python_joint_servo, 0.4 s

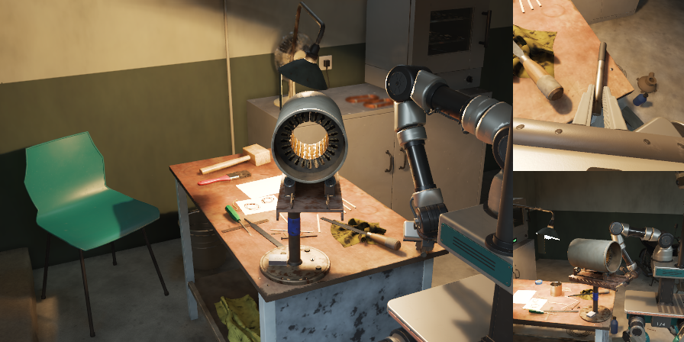R joints -9 73 11 139 -139 76 16, 373 -23 18, 60 -40 -69, -55 -83 0, 17. Torso joints 275. Camera -844 960 868, 87 -33 -37, -37 -93 -4
arm.servo_j([-0.152, 1.267, 0.192, 2.427, -2.434, 1.328, 0.275])
arm.gripper.move(0.017)
torso.move(0.275)

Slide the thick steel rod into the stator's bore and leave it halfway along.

arm.servo_j([-0.191, 1.143, 0.284, 2.475, -2.261, 1.277, 0.211])
arm.gripper.move(0.000)
